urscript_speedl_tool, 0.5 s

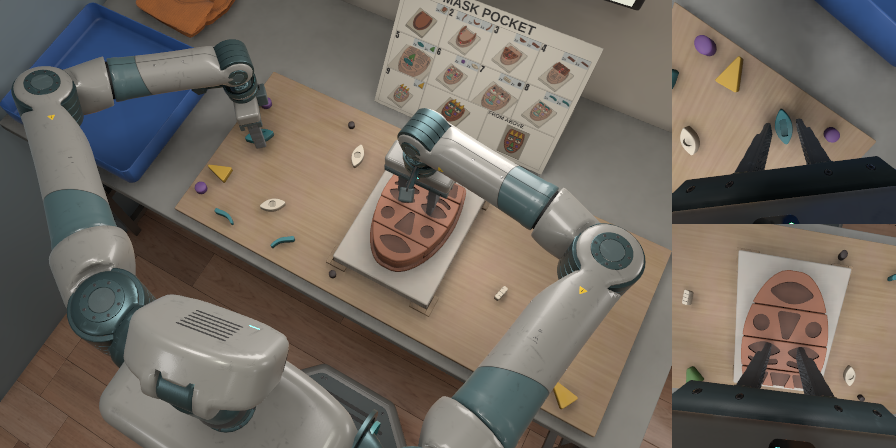R 77 1163 543, 0 100 0, -86 0 51, 47. L -276 1232 763, 0 100 0, -20 0 98, 45. Base. Camera 1264, -7 92 39, 100 8 0

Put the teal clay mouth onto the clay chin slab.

speedl(in_tool([0.000, 0.000, -0.001, 0.00, 0.00, 0.00]), a=5) # right
rq_move(134) # right
speedl(in_tool([0.000, 0.000, 0.000, 0.00, 0.00, 0.00]), a=5) # left
rq_move(165) # left
set_base([0.000, 0.000, 0.000])
